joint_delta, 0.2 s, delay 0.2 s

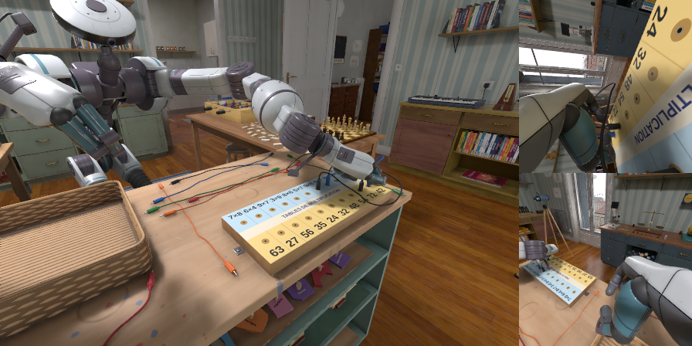R joints 119 71 -66 108 90 -61 47, 762 -307 243, 0 48 -88, 100 -1 0, 11, tips 24 36 133, 26 81 135, 8 54 93. L joints 130 15 -113 54 40 -67 37, 1083 211 65, 16 75 -64, -99 14 -8, 13, tips 24 -35 133, 26 -81 135, 8 -54 92. Torso joints 281. Camera 1193 -467 372, -53 74 -41, 82 58 -2

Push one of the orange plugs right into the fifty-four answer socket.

R499500499501499501501499t500500500i500500500m500500500 L541502510525536474478499t501500500i500501500m500500500 T501
